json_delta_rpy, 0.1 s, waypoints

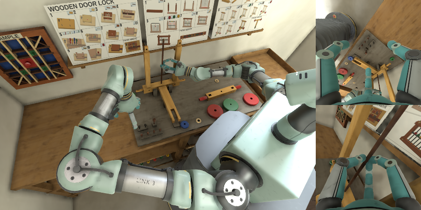R 682 -183 1085, 90 43 0, 43 -90 1, 5, tips 0 -15 146, 6 6 144, -6 6 144. L 473 227 1169, 0 0 -100, 71 70 0, 100, tips 0 58 147, 50 -29 147, -50 -29 147. Base. Camera 133 383 1780, 40 -39 -83, -68 -73 2

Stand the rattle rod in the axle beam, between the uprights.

{"right": {"position": {"x": 0.0, "y": 0.0, "z": -12.0}, "rotation": {"roll": 0.3, "pitch": 0.5, "yaw": 0.0}, "grip": 0.00, "thumb": {"thumb_x": 0.0, "thumb_y": 11.5, "thumb_z": -5.8}, "index": {"index_x": -8.0, "index_y": -7.1, "index_z": -5.2}, "middle": {"middle_x": 8.4, "middle_y": -7.2, "middle_z": -5.8}}, "left": {"position": {"x": -0.3, "y": -0.6, "z": 0.2}, "grip": 0.71, "thumb": {"thumb_x": 0.0, "thumb_y": 0.5, "thumb_z": 0.0}, "index": {"index_x": 0.3, "index_y": -0.1, "index_z": 0.0}, "middle": {"middle_x": -0.3, "middle_y": -0.1, "middle_z": 0.0}}, "base": {"forward": 0.0, "left": -0.1, "turn_left": 0.1}}
